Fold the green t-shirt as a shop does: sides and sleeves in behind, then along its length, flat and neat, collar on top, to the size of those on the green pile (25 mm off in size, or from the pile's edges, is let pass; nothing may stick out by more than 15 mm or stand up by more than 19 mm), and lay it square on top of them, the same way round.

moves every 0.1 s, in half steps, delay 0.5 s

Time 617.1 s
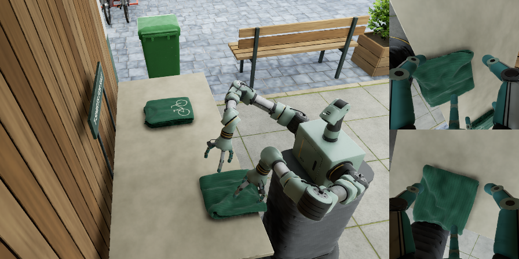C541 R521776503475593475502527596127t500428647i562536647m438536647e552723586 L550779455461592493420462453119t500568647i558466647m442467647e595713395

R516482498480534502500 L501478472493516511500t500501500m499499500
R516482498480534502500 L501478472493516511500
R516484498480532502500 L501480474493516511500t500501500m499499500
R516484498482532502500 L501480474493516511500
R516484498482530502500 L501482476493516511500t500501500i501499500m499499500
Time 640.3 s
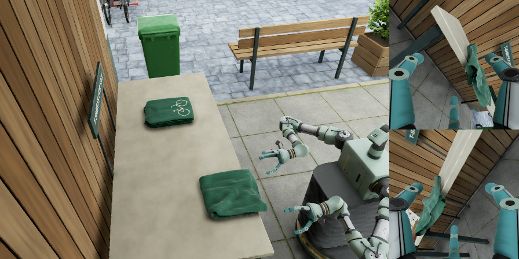C541 R595832554403517483517599502130t500427647i563537647m437536647e647826633 L612832455403518483483402497130t500573647i563464647m437463647e686827398

R493506471500500504500 L483506526500500504500
R492508463i501500500m499500500 L479508530i501499500
R491508459500500504500 L476508534500500504500
R487510456500500504500 L474510537499500506500
R483512456499500506500 L469510539
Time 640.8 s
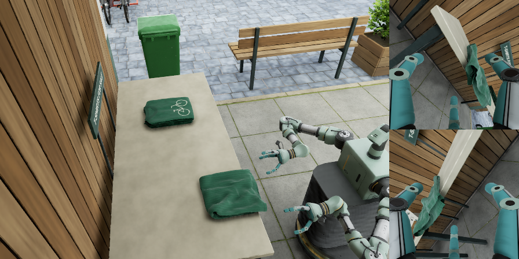C541 R595832553403517483517598503130t500427647i563537647m437536647e647826633 L612832456403517483483402497130t500573647i563464647m437463647e686827398

R479510453499500506500t500499500m500501500 L465510538499500506500t500501500m499500500
R477510453499500506500 L462508536499500506500
R475508457499500506500 L460508532499500506500
R470508462499500506500 L459508526497500506500
R466506466499500506500i501501500m499500500 L458506519497500506500i501500500
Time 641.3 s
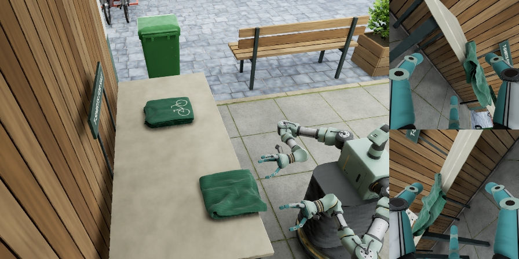C541 R592835546403515483515599503131t500427647i564537647m436537647e642830626 L607835462403515483485401497131t500573647i564463647m437463647e680830403

R463504474499500506500 L456504513499500506500
R460500479e488486479 L455500505499500506500
R457500485 L454498501
R455498487 L452498497
R455496487 L452496497e487478509
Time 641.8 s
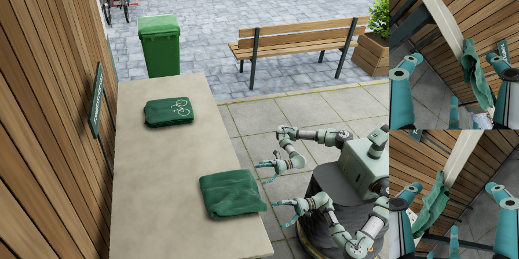C541 R587837538402511483511599502132t500426647i564537647m436537647e638833618 L599837468402511483489401498132t500574647i564463647m436463647e673833410

R455498489 L452496495
R455498489 L454498495
R455498491 L454496495
R457496491 L457498493
R461496492 L460498494
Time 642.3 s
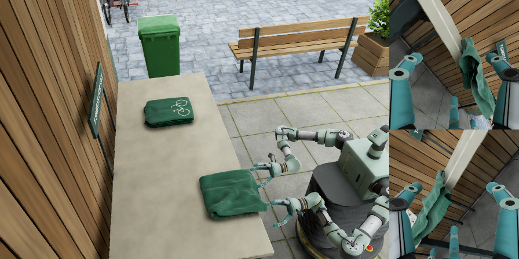C541 R578838534402509484509600502134t500426647i565538647m435538647e636831614 L589837469402508483492400499133t500574647i565463647m436463647e670832413

R465496492 L464496494
R470496495 L468496494
R480496498
R490498499
hold
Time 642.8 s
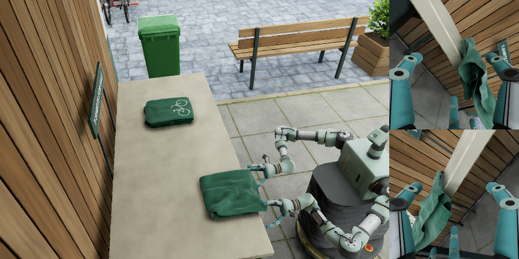C541 R569838532402509484509600502134t500426647i565538647m435538647e635829611 L580837468402508483492400499133t500574647i565463647m436463647e668829415

L500496500
hold
hold
R502496498t500502500i497498500m503498500 L502496502t500498500i497501500m502501500
R502494498t500506501i493496502m507496502 L502494504t500494501i494503502m507504502
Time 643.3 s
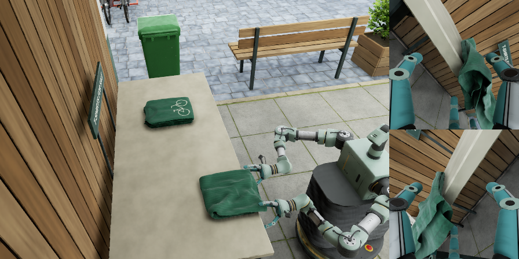C541 R564838531402509483509600502134t500426647i565538647m435538647e634828610 L575837467402508483492400499133t500574647i565463647m436463647e667827416

R502492496t500503500i498499500m502499500 L502492504t500497500i498501500m502501500
R502490496t500503499i497498499m503499499 L502492504t500497499i498501499m503501499
Rt500501499i498499499m501499499 L502492504m501501499
R502492496t500502499i497498499m502499499 L502492504t500498500i498501499m502501499
R502492496t500503500i496498500m503498500 L502492504t500497501i497502500m504502500
R502490496t500504500i496497500m504498500 L502492504t500496500i496502500m504502500
R502490496i495497500m504498500 L500492504i496502500m504502500
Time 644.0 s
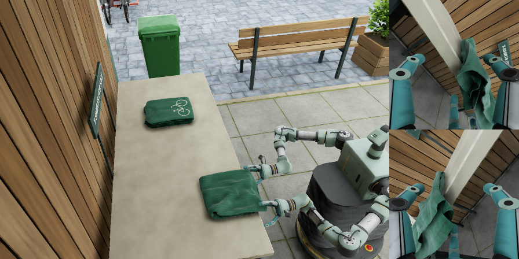C541 R564837530402509483509600502125t500430647i561535647m439535648e634827609 L575837468402508483492400499124t500570647i561465648m439465648e667827417

R502490496t500507500i495497500m504498500 L500492504t500494500i496502500m504502500
R502490496t500503500i495497500m504498500 L500490504t500493500i496502500m504502500
Rt500506500i495497500m504497500 L502490504i496503500m504503500
R502492496i496498500m504497500 L502490504t500494500i496503500m504503500
R502492496t500506500i495497500m504497500 L502492504i496503500m504503500
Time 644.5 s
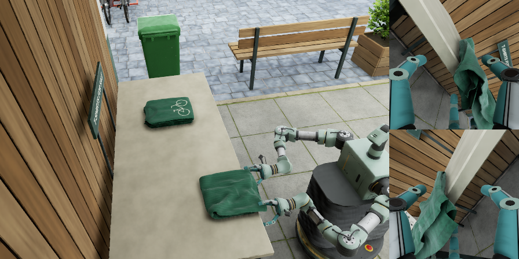C541 R564836530402509483509600502115t500434646i556532646m443533647e634827609 L574836468402508483492400499115t500566647i557467647m444467647e666827417

R502490496t500503500m504498500 L501492506t500494500i496502500m504502500
Rt500505500i495497500m504498500 L501492506t500497500i495502500m504502500
R502492496t500502500m504498500 L501490506t500495500i495502500m504502500
R502492496t500506500i495498500m504498500 Li496503500m504502500
R502490496t500507500i496498500m504498500 L502492504t500494500i496503500m504502500
